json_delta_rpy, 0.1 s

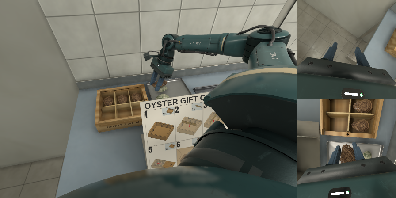R 453 -423 140, 7 33 -94, 97 -24 -1, 37. L 483 218 204, 57 -10 -82, -16 -99 1, 56. Base. Head -42 46. Camera 89 -54 576, 52 -47 -72, -67 -74 0

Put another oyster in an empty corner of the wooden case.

{"right": {"position": {"x": -3.5, "y": 15.1, "z": -1.7}, "rotation": {"roll": 0.1, "pitch": 0.2, "yaw": 8.7}, "grip": 0.25}}
